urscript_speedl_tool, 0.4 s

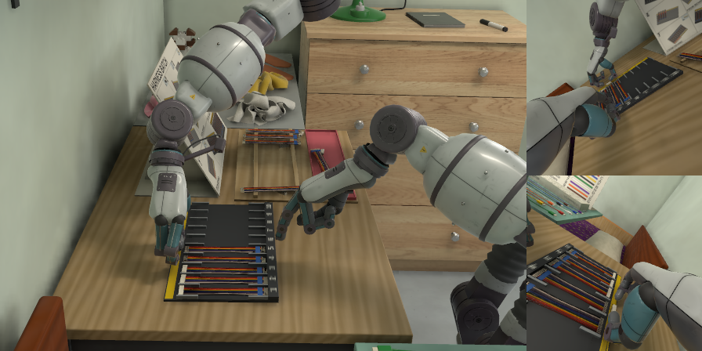R -150 681 1086, 1 100 -6, -4 -6 -100, 14, tips 25 34 133, 25 83 136, 8 54 93. L 126 628 1071, 2 100 -1, 100 -2 2, 0, tips 44 -96 117, 40 -136 150, 7 -50 81. Base. Camera 697, 1 42 91, 100 -3 0

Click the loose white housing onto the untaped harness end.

speedl(in_tool([0.000, 0.000, 0.000, 0.00, 0.00, 0.00]), a=5) # right
rq_move(225) # right
set_thumb([0.000, 0.000, 0.000]) # right
set_index([0.000, 0.000, 0.000]) # right
set_middle([0.000, 0.000, 0.000]) # right
speedl(in_tool([0.000, 0.000, 0.000, 0.00, 0.00, 0.00]), a=5) # left
rq_move(255) # left
set_thumb([0.000, 0.000, 0.000]) # left
set_index([0.000, 0.000, 0.000]) # left
set_middle([0.000, 0.000, 0.000]) # left
set_base([0.000, 0.000, 0.000])
